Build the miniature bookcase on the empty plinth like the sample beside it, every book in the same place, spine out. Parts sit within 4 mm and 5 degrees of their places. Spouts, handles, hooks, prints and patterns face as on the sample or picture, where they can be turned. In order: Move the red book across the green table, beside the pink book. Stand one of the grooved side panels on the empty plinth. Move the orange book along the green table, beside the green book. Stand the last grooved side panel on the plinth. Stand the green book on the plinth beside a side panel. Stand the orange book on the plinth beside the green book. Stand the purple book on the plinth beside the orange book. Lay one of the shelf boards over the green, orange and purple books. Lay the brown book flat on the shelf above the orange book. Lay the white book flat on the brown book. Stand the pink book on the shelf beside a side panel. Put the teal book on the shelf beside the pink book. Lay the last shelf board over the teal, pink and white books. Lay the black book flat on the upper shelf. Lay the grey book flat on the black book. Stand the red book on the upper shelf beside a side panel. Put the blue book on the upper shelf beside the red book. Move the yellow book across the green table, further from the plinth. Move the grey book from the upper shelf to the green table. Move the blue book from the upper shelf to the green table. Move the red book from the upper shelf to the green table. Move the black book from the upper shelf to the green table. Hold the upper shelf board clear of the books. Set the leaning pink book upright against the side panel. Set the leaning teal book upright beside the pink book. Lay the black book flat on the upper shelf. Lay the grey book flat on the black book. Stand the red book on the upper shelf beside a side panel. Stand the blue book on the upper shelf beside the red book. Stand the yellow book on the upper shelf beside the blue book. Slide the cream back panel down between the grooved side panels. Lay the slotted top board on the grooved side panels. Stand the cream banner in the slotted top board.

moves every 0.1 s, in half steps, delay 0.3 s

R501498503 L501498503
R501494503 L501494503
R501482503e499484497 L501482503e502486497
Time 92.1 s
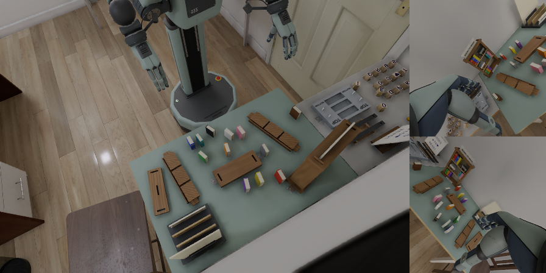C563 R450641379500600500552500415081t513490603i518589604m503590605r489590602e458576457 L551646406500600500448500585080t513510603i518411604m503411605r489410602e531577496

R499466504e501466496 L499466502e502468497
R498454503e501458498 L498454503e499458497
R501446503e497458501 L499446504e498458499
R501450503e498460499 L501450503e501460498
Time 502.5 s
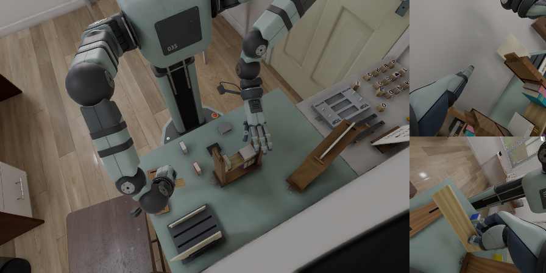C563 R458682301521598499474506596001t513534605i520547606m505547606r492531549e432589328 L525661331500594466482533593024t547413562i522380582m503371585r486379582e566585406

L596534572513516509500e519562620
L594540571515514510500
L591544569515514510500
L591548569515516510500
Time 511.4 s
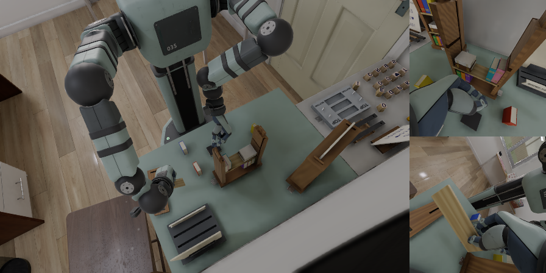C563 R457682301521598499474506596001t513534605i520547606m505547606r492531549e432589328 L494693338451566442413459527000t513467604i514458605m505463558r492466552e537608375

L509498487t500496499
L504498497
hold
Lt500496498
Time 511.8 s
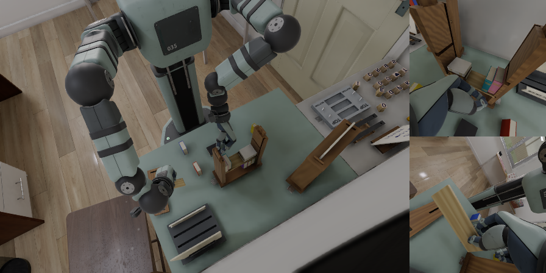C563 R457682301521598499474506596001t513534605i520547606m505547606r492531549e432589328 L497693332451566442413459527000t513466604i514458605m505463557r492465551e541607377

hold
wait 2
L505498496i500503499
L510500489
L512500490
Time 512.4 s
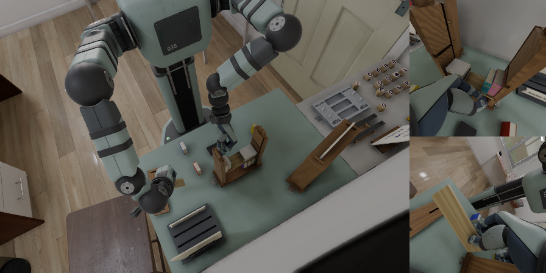C563 R457682301521598499474506596001t513534605i520547606m505547606r492531549e432589328 L498694330451566442413459527000t512467604i515458605m505463557r492465551e542607377

L508498493
hold
hold
hold
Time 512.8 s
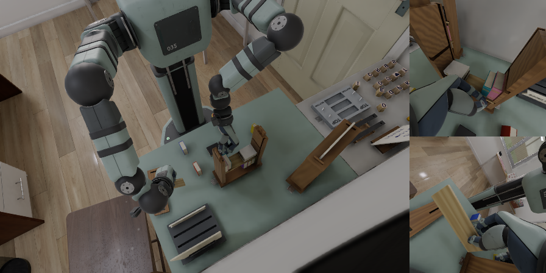C563 R457682301521598499474506596001t513534605i520547606m505547606r492531549e432589328 L500694328451566442413459527000t512467604i515458605m505463557r492465551e543607378

Li501502499
hold
Lt500497499
hold
hold
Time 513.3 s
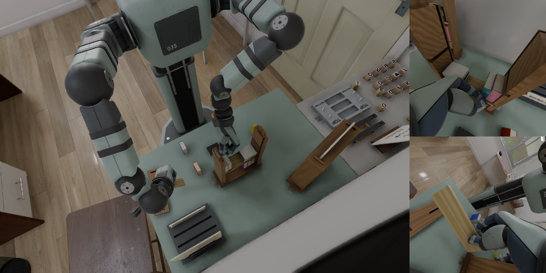C563 R457682301521598499474506596001t513534605i520547606m505547606r492531549e432589328 L500694328451566442413459527000t512467604i515459605m505463557r492465551e543607378

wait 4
Li500500499
hold
hold
Li500499500
Lt500497499
Lt500497498
hold
hold
L496498512
L493496523502502501500
L504488536505504498500
L521478547510508494500
L544464559516516490500
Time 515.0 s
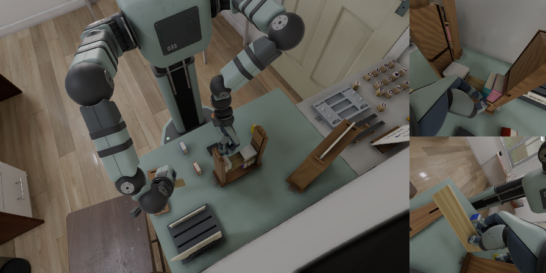C563 R457682301521598499474506596001t513534605i520547606m505547606r492531549e432589328 L500694328451566442413459527000t512469603i515460605m505463557r492465551e543607378

L562454568521522486500e568444560
L576452575522526484500
L583454574522530484500
L593464564517538484500
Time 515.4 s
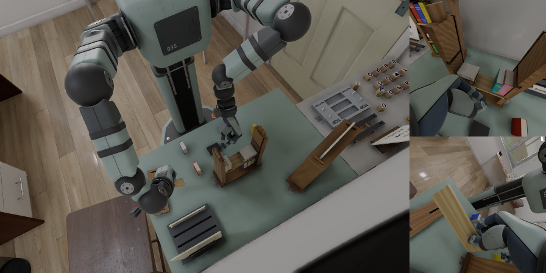C563 R457682301521598500474506596001t513534605i520547606m505547606r492531549e432589328 L502691336450570449413460529000t512469603i515460605m505463557r492465551e548600382

L602476555511546483500
L603492539503550486500e585534649
L603504528497552487500e566550644
L604512526495554488500e543556635
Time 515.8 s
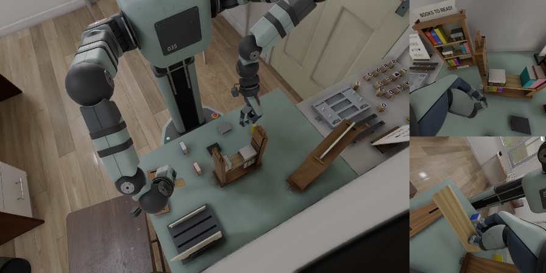C563 R458682301521598499474506596001t513534605i520547606m505547606r492531549e432589328 L520681352451582471416465541000t512469603i515460605m505463557r492465551e567590404

L604514529491556486500e527558624
L606514534485562486500
L607516541483566485500
L604516547480564485500
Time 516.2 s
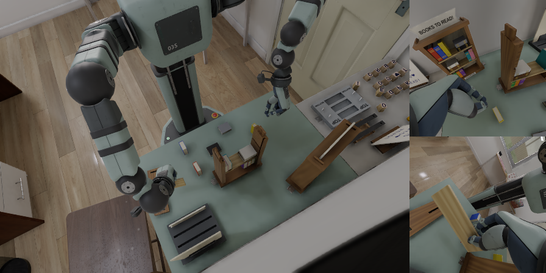C563 R458682301521598499474506596001t513534605i520547606m505547606r492531549e432589328 L542680361452587491434471569000t512469603i515460605m505463557r492465551e582599436

L598516550480562485500i500500499
L580514546484554487500
L564510537487546491500
L544506527490534493500i500499500
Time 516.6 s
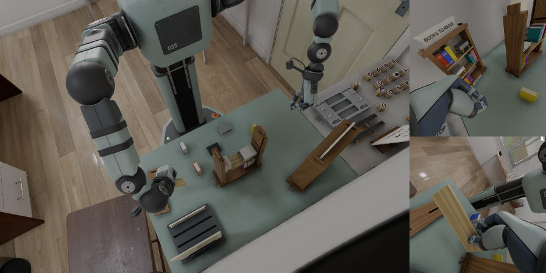C563 R458682301521598499474506596001t513534605i520547606m505547606r492531549e432589328 L566684369460591502471485594000t512469603i515460605m505463557r492465551e583609457

L525502517494520495500i500499500
L511500510496510498500
L503498504498504499500
hold
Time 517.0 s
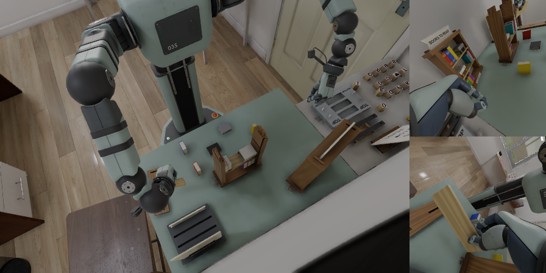C563 R458682301521598499474506596001t513534605i520547606m505547606r492531549e432589328 L583687378467594504507498600000t512469603i515460604m505463557r492465551e582611460

hold
hold
hold
L494496499
hold
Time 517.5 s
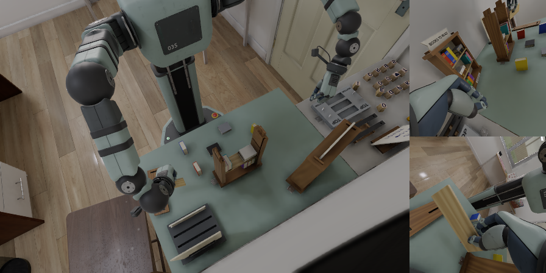C563 R458682301521598499474506596001t513534605i520547606m505547606r492531549e432589328 L586688380469595504514500599000t512469603i515460604m505463557r492465551e582611459

hold
hold
R498500504500502500500
R503502508498506499500 Li500498500
R509506514496514498500
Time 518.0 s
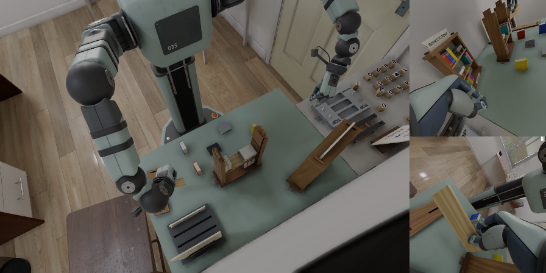C563 R458682301521598499474506596001t513534605i520547606m505547606r492531549e432589328 L586688379469595504514500599000t512469603i515460604m505463557r492465551e582610459

R517510524496522500500
R524510532494530499500e482482504 Li500499500
R530508542491534500500e471478503
R532506552488536501500e466476505
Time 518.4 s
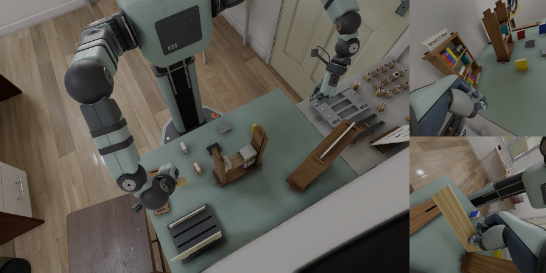C563 R460684303521598496482508598001t513534605i520547606m505547606r492531549e432588328 L586688379469595504514500599000t512469603i516460605m505463557r492465551e582610459

R531500558488536501500e458480503
R529490566487536503500e449482503
R521480569487532504500e443488502 L496498500
R510470568487526504500e439496500
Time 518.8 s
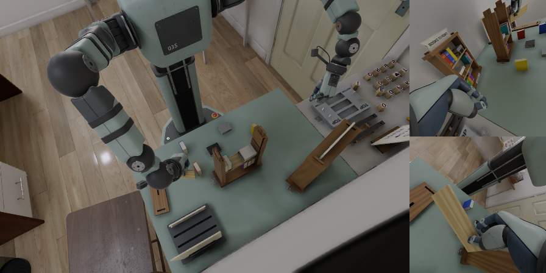C563 R467685312519597484508515599001t513534605i520547606m505547606r492531549e426583330 L586688380469595504514500599000t512469603i516460605m505463557r492465551e582611459

R498464557487518504500e442504499
R488462545488512505500e448508500
R481462533491508504500e453510500
R478466520491506504500e462510501
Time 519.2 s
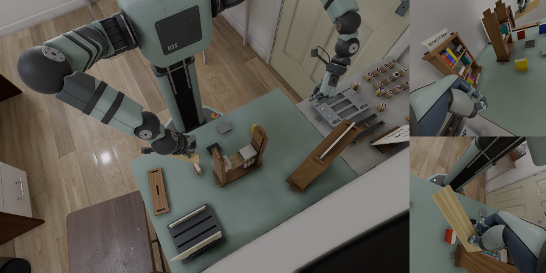C563 R471681325512595472527524593001t513534605i520547606m505547606r492531549e414580330 L586688379469595504514500599000t512469603i516460605m505463557r492465551e582611459

R478472511494504504500e468508501
R483480507496502503500e479508501
R489488503
hold
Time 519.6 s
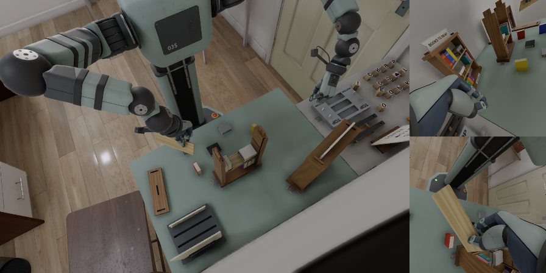C563 R468673332506593463533533588001t513534605i520547606m505547606r492531549e403581331 L586688379469595504514500599000t512469603i516460605m505463557r492465551e582611459

hold
hold
hold
Re500508496
Re496522491
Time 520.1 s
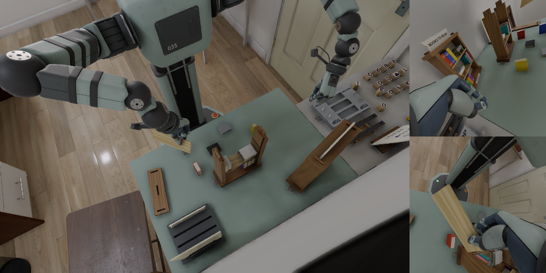C563 R465671333505592462534535588001t513534605i520547606m505547606r492531549e399582331 L586688379469595504514500599000t512469603i516460605m505463557r492465551e582611459

Re493532487
Re491536486 Li500499500
R497500501498500499500e495534488
R503500504496496500500e505520491
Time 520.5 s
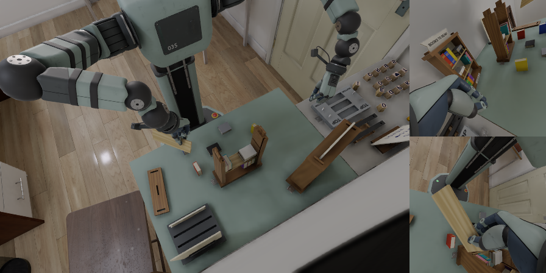C563 R466671333505592462534534588001t513534605i520547606m505547606r492531549e399584330 L586688379469595504514500599000t512469603i516460605m505463557r492465551e582611459

R510502507491492500500
R524504515480486499500
R537508519471480499500
R550512526461472498500
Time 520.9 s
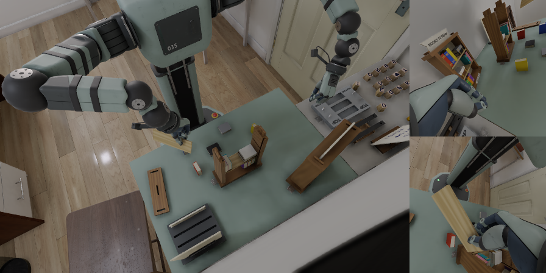C563 R466671333506592461533536588001t513534605i520547606m505547606r492531549e397591328 L586688379469595504514500599000t512469603i516460605m505463557r492465551e582611459

R561514529452466498500
R569516533447464498500e635482513
R569516533447462498500e646492527
R568518530447462498500
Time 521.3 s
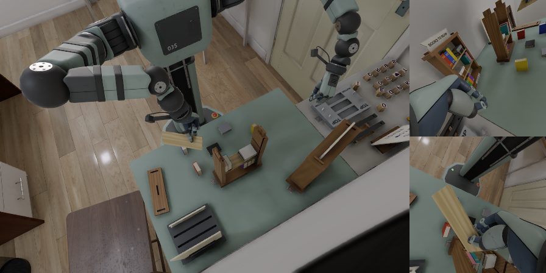C563 R476673337516579440517557580001t513534605i520547606m505547606r492531549e410587327 L586688379469595504514500599000t512469603i516460605m505463557r492465551e582611459

R569518528445462497500 Li500499500
R566518529447462498500
R566518529447462498500
R558516523456466498500e594546571
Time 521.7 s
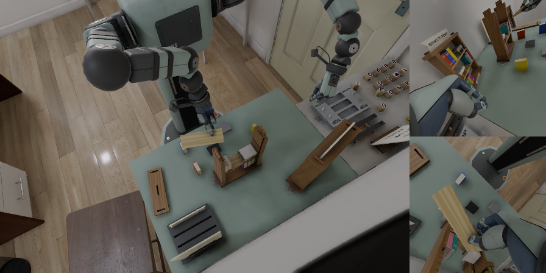C563 R493676343536550421499585553001t513534605i520547606m505547606r492531549e442584333 L586688379469595504514500599000t512469603i516460605m505463557r492465551e582610459

R547514513465474498500e560554542
R531512500477484497500e533542519
R517508493487492498500
R506504492496496500500 L497498501
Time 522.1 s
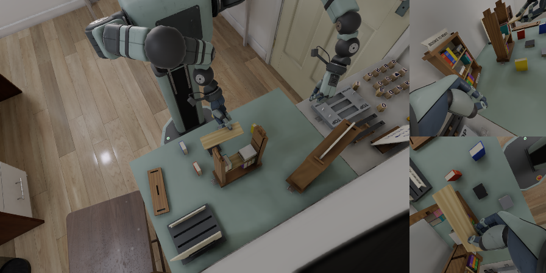C563 R508679348558520421491598519001t513534605i520547606m505547606r492531549e469590351 L586688380469595504514501599000t512469603i516460605m505463557r492465551e582611459

hold
hold
hold
Li500499500
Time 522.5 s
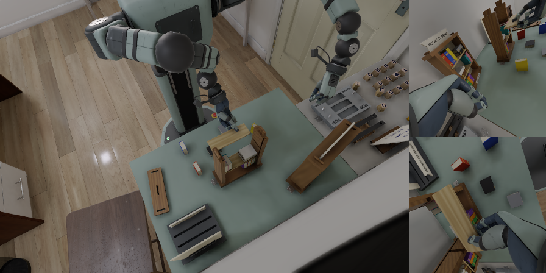C563 R512681347563513423491599509001t513534605i520547606m505547606r492531549e473596353 L586688379469595504514500599000t512469603i516460605m505463557r492465551e582610459

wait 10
Li500499500
hold
hold
R499500497
R502500492
R501498489501498503500
R500498491
R500498496
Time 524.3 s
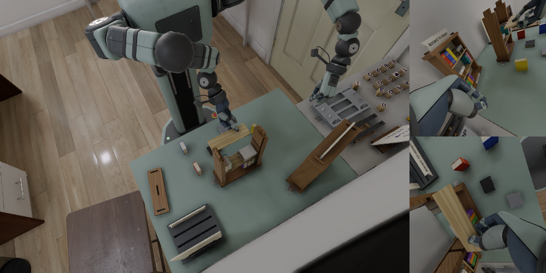C563 R512681347563513423491599510001t513534605i520547606m505547606r492531549e473596353 L586688379469595504514500599000t512469603i516460605m505463557r492465551e582610459

hold
R498498499
R500500496 Li500499500
R503500490
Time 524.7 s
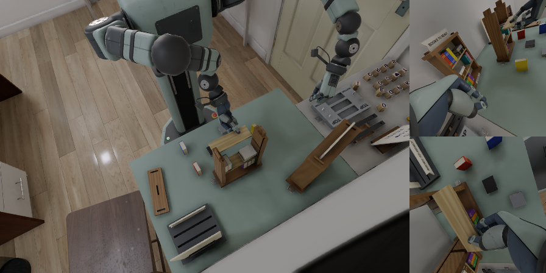C563 R513681345563514424489599510001t513534605i520547606m505547606r492531549e471595351 L586688379469595504514500599000t512469603i516460605m505463557r492465551e582610459

R503498490
R502498492
R501498494
hold
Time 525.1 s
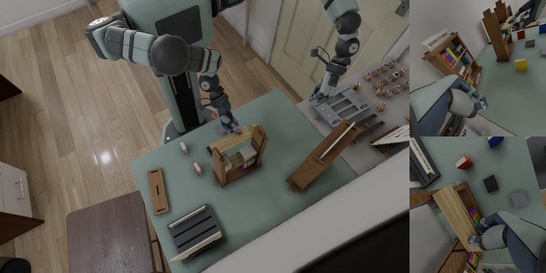C563 R514681343563514424489599510001t513534605i520547606m505547606r492531549e471595350 L586688379469595504514500599000t512469603i516460605m505463557r492465551e582610459

hold
hold
Li500499500
hold
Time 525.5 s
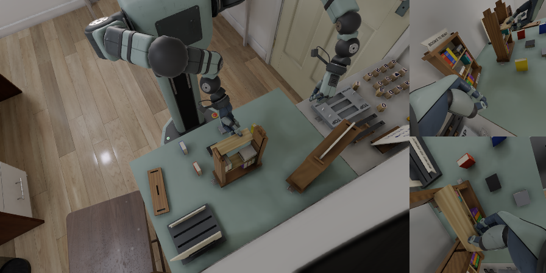C563 R515681342563514424489599510001t513534605i520547606m505547606r492531549e470595349 L586688379469595504514500599000t512469603i516460605m505463557r492465551e582610459

hold
R501500494
R506500485
R509498478
R511498474e483504480
R511498474 Li500499500
R509498478501498498500
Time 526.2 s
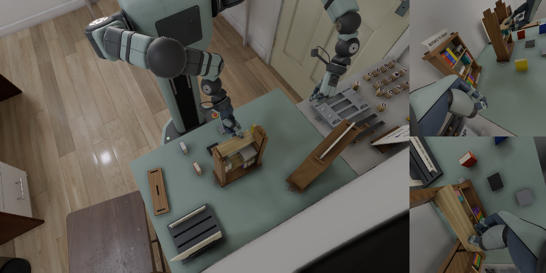C563 R516681339563514424489599510001t513534605i520547606m505547606r492531549e469595348 L586688379469595504514500599000t512469603i516460605m505463557r492465551e582610459

R505498487
R501500494
R499500497
hold
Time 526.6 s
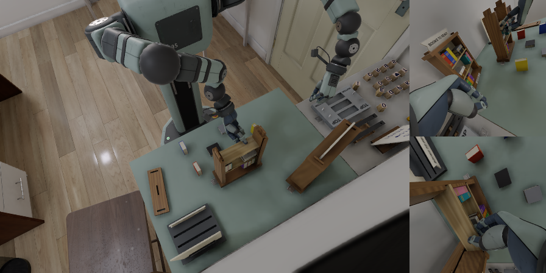C563 R518681334564514424490599510001t513534605i520547606m505547606r492531549e465595344 L586688379469595504514500599000t512469603i516460605m505463557r492465551e582611459

Li500499500
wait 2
Rt501510497i499495498m500496498 Lt500499500i500496501
Rt500501500i500499500m500499500 Lt500512501i499483503m500500502r500501502
Rt500499500i500501500m500501500 Lt500525501i499470503m500500504r500501504
Lt500527500i498467501m500500505
Rt500500499i500501500m500501500 Li498475499
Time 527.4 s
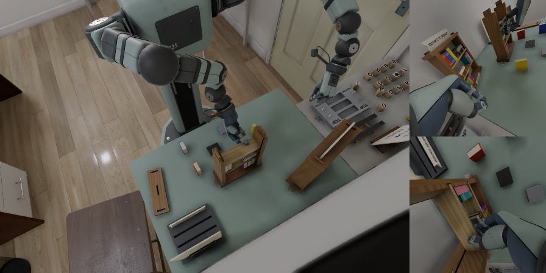C563 R519681333564514425490599510001t513534605i520547606m505547606r492531549e465595344 L586688379469595504514500599000t512469603i516460605m505463557r492465551e582611459

Rt500499500i500501500m500501500 Lt500509499i498484497
Rt500495500i500505500m500505500 Li499492498
Rt500491499i500507499m500507499r500501503 Lt501500500i499495498
Rt500493499r500502505 Li500497498
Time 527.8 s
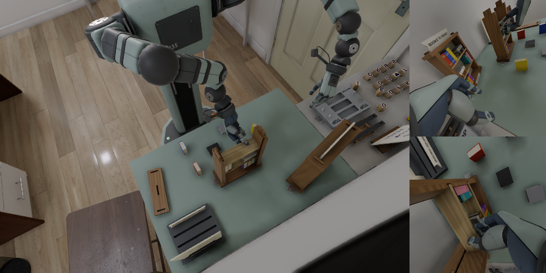C563 R519681333564514425490599510005t513531605i520549606m505548606r492531549e465595344 L586688379469595504514500599034t512494604i514431608m505464562r492466555e582611459

Ri500503500m500503500
Rt500499500r500501503 Li500499498
Rr500501502 Li500500499
Ri500499500 Lt500499500i500502499
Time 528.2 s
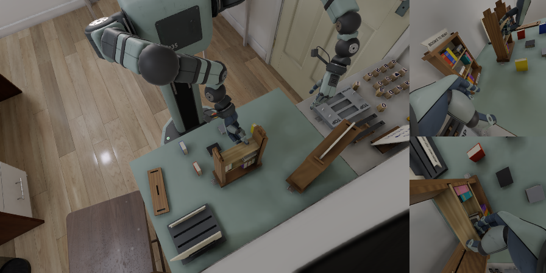C563 R519681333564514425490599510017t513525604i520554605m505554605r492532552e465595344 L586688379469595504514500599039t513497604i513426608m505463563r492466555e582611459

hold
R494498508 L491500500500498500500
R488498519 L481500497500496500500
R480498526501504498500 L463504490499494502500
R472500524505510496500 L439510482498490504500
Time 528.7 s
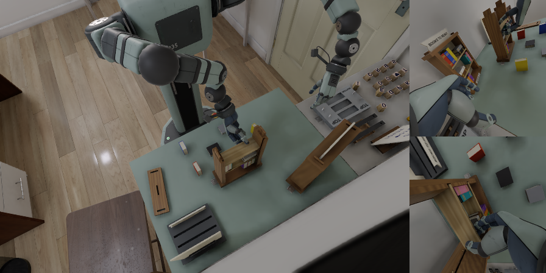C563 R519681333564514425490599510019t513524604i520555605m505555606r492534555e465595344 L586688379469595504514500599038t513496604i513426605m505463563r492466555e582611459

R461500514514520491500 L418516476500486504500
R447502498524534483500e473502473 L401518470499482506500
R437502483532546478500e455504457 L390520464499478506500
R430502480537552476500e439502448 L387520462499478506500
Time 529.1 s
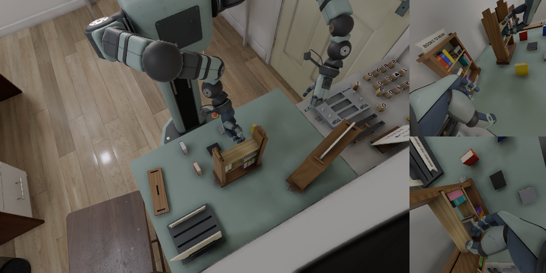C563 R515681338562515423492599512019t513524604i520555605m505555606r492534555e467595346 L578689377468595502509501600038t513495604i513427605m505463563r492466555e582612460

R428502479538554474500 L386520464498480508500
R426502478539556473500 L387522467498478508500
R429500477540556475500 L389522466496478507500e502520413
R429500472540556475500 L389520466496478507500e495526401
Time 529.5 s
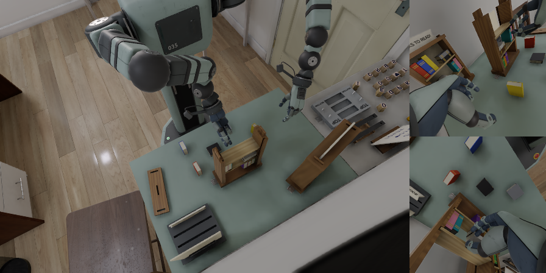C563 R502682335538526411514593533019t513524604i520555605m505555606r492534555e458595338 L556694369464593497494501600038t513495604i513427605m505463563r492466555e583612454

R428500470540554475500 L389520466499478506500e484534391
R425500466541554474500 L389522463499480506500
R425502462541554474500 L389524466499480506500
R426500460541554476500 L389522466497478505500
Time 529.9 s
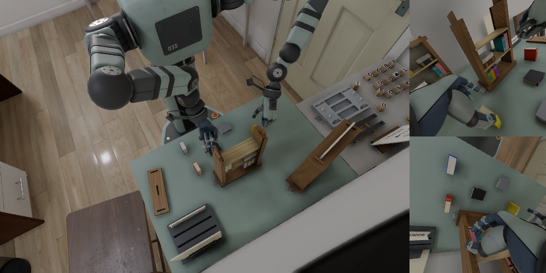C563 R486683329507549413548575546019t513524604i520555605m505555606r492534555e437594327 L531699361459591489477502597038t513495604i513427605m505463563r492466555e584615434

R426500460541552476500e353532519 L401526470497480505500
R427500458542554474500e357540533 L420534477497484505500
R428500456542554474500e377540543 L447536484498490504500
R427502454542554474500 L474532493
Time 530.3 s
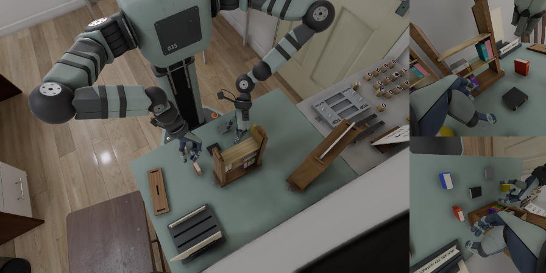C563 R469684321487574434578548539019t513524604i520555605m505555606r492534555e404598324 L507704352457588482462501592038t513495604i513427605m505463563r492466555e574625408

R427502454541552476500 L494520499
R425502453544552475500
R425504453544552475500
R425506453544554475500
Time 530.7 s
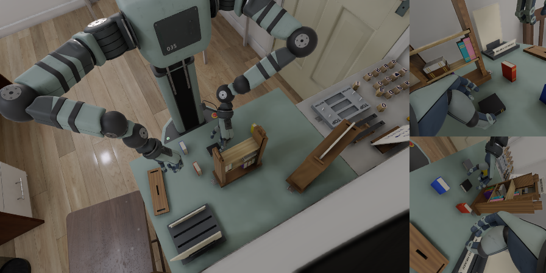C563 R452685312484594469597522514019t513524604i520555605m505555606r492534555e376606333 L494711348456587477454500589038t513495604i513427605m505463563r492466555e564635397

R432504456539548477500
R441502461532540481500
R456502473525532486500 L503500504
R472502484518520491500
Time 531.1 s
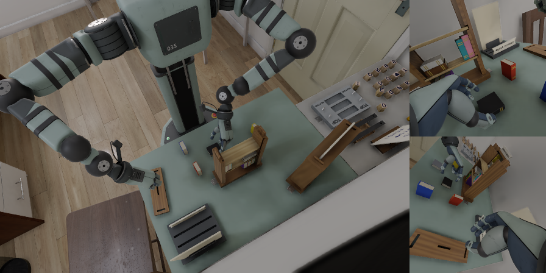C563 R436686302498600507598504478019t513524604i520555605m505555606r492534555e363612342 L494712348457587477454500589038t513495604i513427605m505463563r492466555e564635396

R486500493509510496500
R496498500503504499500
hold
R501498503
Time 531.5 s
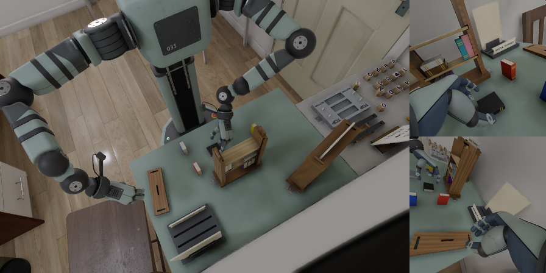C563 R426687296514596526590499456019t513524604i520555605m505555606r492534555e361614345 L494713348457587477455500589038t513495604i513427605m505463563r492466555e564635397

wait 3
R504498505 L503500504
R507498504
L503500504
hold
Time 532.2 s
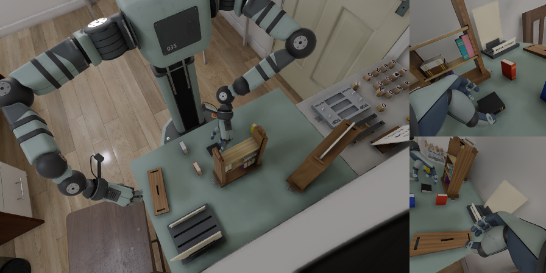C563 R425687295514595527589500454019t513524604i520555605m505555606r492534555e361614345 L494713348457587477455500589038t513495604i513427605m505463563r492466555e564635397

hold
L501506503
L501514503
L503524504500502500500
